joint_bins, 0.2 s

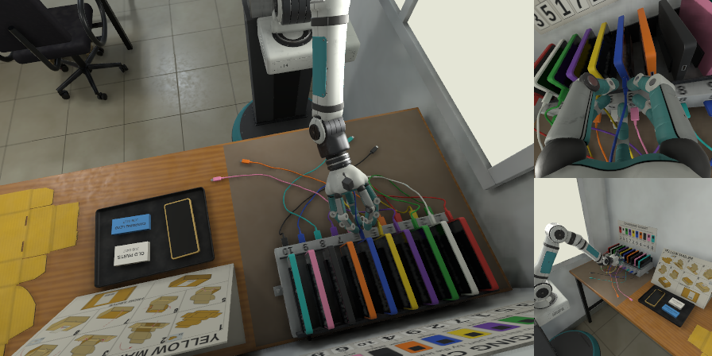R joints 3 27 117 157 32 -2, 751 16 925, 90 16 -40, -33 -34 -88, 33, tips 0 -24 147, 22 -7 146, 14 19 146, -15 21 147, -28 -9 148. Torso joints 564. Base. Camera 866 -228 1599, -39 5 -92, 18 98 -2

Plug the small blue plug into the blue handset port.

129 128 130 126 133 128 51 128 128 128 128 128 128 128 128 128 128 128 128 130 128 127 128 128 128 128
